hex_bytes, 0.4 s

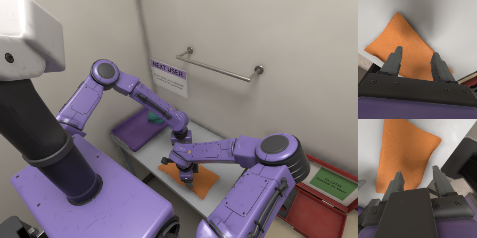R 0 749 426, 13 98 12, -8 13 -99, 64. L -26 748 576, 7 100 0, 100 -7 -3, 61. Base. Camera 1638, -5 68 73, 100 7 0

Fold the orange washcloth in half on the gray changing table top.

71A6F97E287D89021752475A92A8078777B6BD9518800800800
